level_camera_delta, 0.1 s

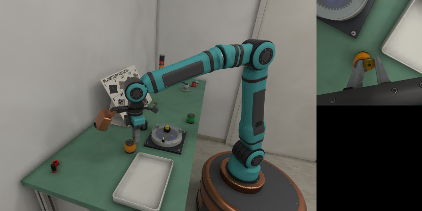R -83 454 627, 0 100 -1, 43 -1 -90, 24. Camera 537, 1 42 91, 100 -4 0

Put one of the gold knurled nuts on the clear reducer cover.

R536494556501517500476
